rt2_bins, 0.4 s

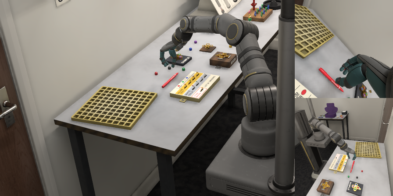R 573 -325 940, 0 -2 -100, 100 -4 1, 20, tips 13 23 105, 18 55 105, 3 56 105. Base. Camera -373 1238 1844, 49 -71 -50, -85 -51 -11

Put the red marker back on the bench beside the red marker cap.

0 104 155 152 128 128 128 193 128 128 128 128 128 128 128 128 128 128 128 128
